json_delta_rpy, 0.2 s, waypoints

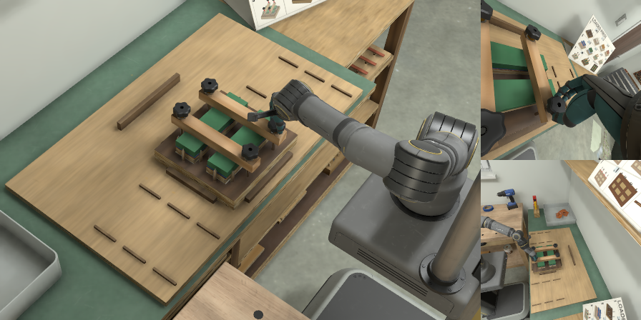R 406 57 144, 0 0 -100, 60 -80 0, 25, tips 4 22 103, 20 58 105, 3 60 105. Base. Camera -111 1003 1326, 34 -53 -78, -80 -60 6

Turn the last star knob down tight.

{"arm": {"position": {"x": -1.2, "y": -1.3, "z": -0.2}, "rotation": {"roll": -0.2, "pitch": 0.4, "yaw": -9.0}, "grip": 0.12, "thumb": {"thumb_x": 18.0, "thumb_y": 35.0, "thumb_z": -17.0}, "index": {"index_x": -3.3, "index_y": -22.3, "index_z": -8.7}, "middle": {"middle_x": 0.8, "middle_y": -13.5, "middle_z": -4.9}}, "base": {"forward": -0.2, "left": -0.1, "turn_left": 0.0}}
